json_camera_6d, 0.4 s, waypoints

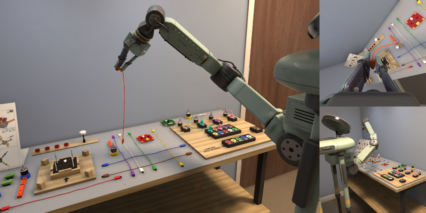R -159 -170 910, -59 61 54, 70 71 -4, 13. Base. Camera 539, -5 -95 -31
{"arm": {"position": [-0.159, -0.170, 0.910], "rotation": [0.403, -0.355, 0.843, 0.703, 0.710, -0.037], "gripper": 0.013}, "base": [0.000, 0.000, 0.000]}

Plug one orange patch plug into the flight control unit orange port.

{"arm": {"position": [-0.026, -0.179, 0.888], "rotation": [0.423, -0.421, 0.803, 0.713, 0.702, -0.008], "gripper": 0.010}, "base": [0.000, 0.000, 0.000]}
